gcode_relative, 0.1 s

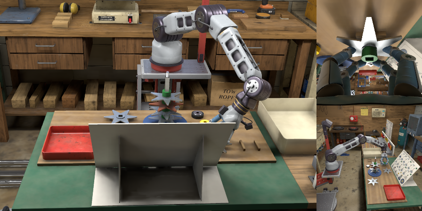R 975 107 50, 1 -57 -82, 100 1 0, 60, tips 19 -37 147, 18 38 146, -18 15 142, -18 -15 142. Base. Camera 2215 -193 844, -88 7 -47, 7 100 3

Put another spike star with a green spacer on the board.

G91 G1 X0.9 Y-0.3 Z-1.6 A0.3 B0.0 C0.0 S45.1
